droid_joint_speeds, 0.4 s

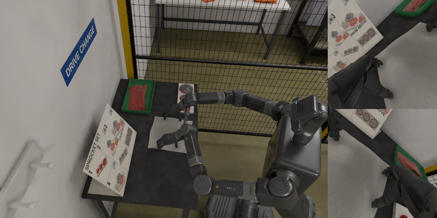R joints 67 28 -64 66 53 -57 18, 661 -168 870, 1 1 -100, 96 29 2, 90, tips 15 -6 124, 21 99 126, 4 99 125, -13 100 122, -27 96 106. L joints 62 8 -62 75 18 -88 69, 601 33 869, 2 1 -100, -96 -29 -2, 90, tips 15 6 125, 21 -99 126, 3 -100 126, -13 -100 121, -27 -98 105. Torso joints 294. Base. Camera 305 756 2073, 28 -61 -75, -90 -43 1

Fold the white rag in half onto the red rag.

[-0.02, -0.01, 0.00, -0.03, -0.01, 0.03, -0.01, 0.07, 0.000, 0.000, 0.000, 0.000, 0.000, 0.000, 0.000, 0.000, 0.000, 0.000, 0.000, 0.000, 0.000, 0.000, 0.000, -0.02, 0.00, -0.01, -0.02, -0.01, 0.03, 0.01, 0.08, -0.001, -0.007, 0.002, 0.000, 0.002, 0.000, 0.000, 0.000, 0.000, 0.000, 0.009, 0.000, 0.001, 0.008, 0.004, 0.000, 0.000, 0.000, 0.000]
